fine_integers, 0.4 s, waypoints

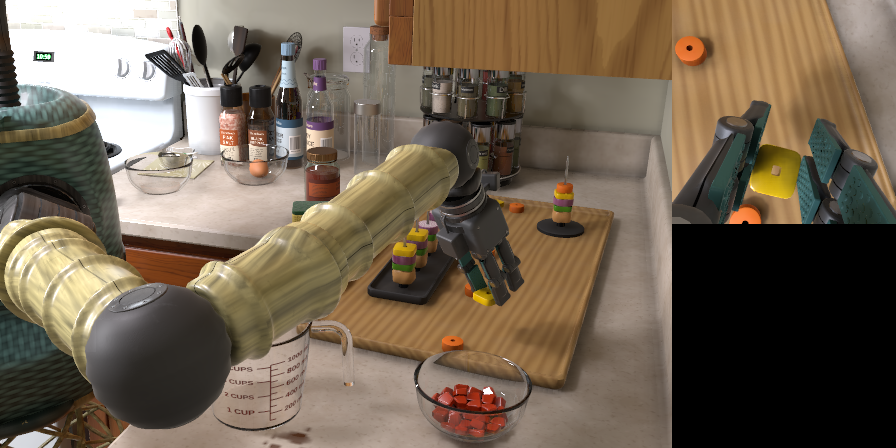R 662 -437 1014, 48 13 -87, 26 -97 0, 32. Base. Camera 75 -1314 1490, 34 87 -36, 93 -37 0
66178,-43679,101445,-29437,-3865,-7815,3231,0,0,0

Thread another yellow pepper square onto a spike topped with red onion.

69472,-35304,104445,-30483,724,-8121,3042,73,2,2
